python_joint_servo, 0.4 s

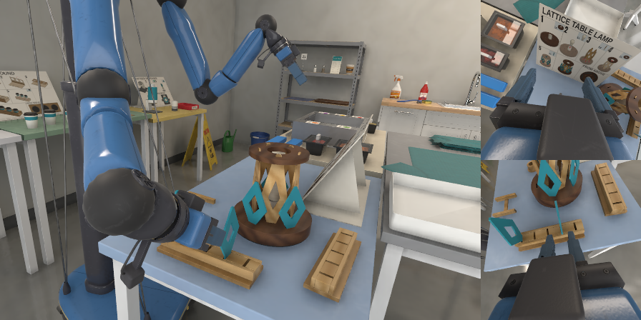R joints 52 29 52 45 -111 -119, 454 -459 120, 26 76 -60, 95 -32 0, 28. L joints -2 18 128 0 -105 0, 582 199 374, 65 -2 -76, -3 -100 0, 94. Torso joints 732. Camera 580 -894 409, -17 94 -31, 98 20 7
right.servo_j([0.915, 0.514, 0.910, 0.788, -1.929, -2.076])
right.gripper.move(0.028)
left.servo_j([-0.031, 0.312, 2.232, 0.002, -1.831, 0.002])
left.gripper.move(0.094)
torso.move(0.732)

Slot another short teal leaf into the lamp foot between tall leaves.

right.servo_j([0.895, 0.556, 0.815, 0.753, -1.925, -2.141])
left.servo_j([-0.032, 0.312, 2.231, 0.000, -1.831, 0.003])
